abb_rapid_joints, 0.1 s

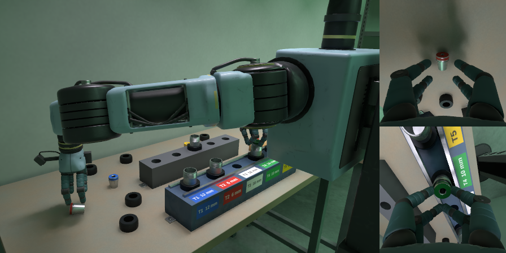R joints 96 54 -102 133 87 -82 -81, 341 -149 145, 0 0 -100, -94 35 0, 24, tips 18 -20 129, 19 20 130, -19 4 126, -19 -5 126. L joints 80 58 -97 73 -91 74 -10, 528 400 62, 0 0 -100, 90 -44 0, 42, tips 19 29 131, 19 -29 131, -19 -29 131, -19 29 131. Torso joints 710. Base. Camera -198 625 490, 71 -63 -31, -66 -75 2
T_ROB_R: MoveAbsJ [95.7,53.5,-102.5,133.0,87.1,-81.9,-80.5], vmax, fine, tool0;
T_ROB_R: g_MoveTo 23.6;
T_ROB_R: Set_thumb [18.5,-20.1,129.4];
T_ROB_R: Set_index [18.6,19.7,130.1];
T_ROB_R: Set_middle [-18.6,4.4,125.9];
T_ROB_R: Set_ring [-18.6,-5.0,125.7];
T_ROB_L: MoveAbsJ [80.3,57.9,-96.6,73.3,-90.7,74.3,-10.1], vmax, fine, tool0;
T_ROB_L: g_MoveTo 41.6;
T_ROB_L: Set_thumb [18.5,28.8,131.3];
T_ROB_L: Set_index [18.6,-28.9,131.3];
T_ROB_L: Set_middle [-18.6,-28.7,131.0];
T_ROB_L: Set_ring [-18.6,28.6,131.2];
Set_torso [710.3];
Set_base [0.0,0.0,0.0];

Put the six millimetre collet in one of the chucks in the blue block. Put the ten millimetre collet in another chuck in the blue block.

T_ROB_R: MoveAbsJ [95.4,53.6,-102.7,133.0,86.6,-81.7,-80.5], vmax, fine, tool0;
T_ROB_R: g_MoveTo 8.6;
T_ROB_R: Set_thumb [18.5,10.0,114.3];
T_ROB_R: Set_index [18.6,-26.1,97.1];
T_ROB_R: Set_middle [-18.6,-25.5,102.0];
T_ROB_R: Set_ring [-18.6,25.0,102.4];
T_ROB_L: g_MoveTo 41.4;
T_ROB_L: Set_thumb [18.5,28.9,131.3];
T_ROB_L: Set_index [18.6,-29.1,131.2];
T_ROB_L: Set_middle [-18.6,-28.8,131.0];
T_ROB_L: Set_ring [-18.6,29.5,131.0];
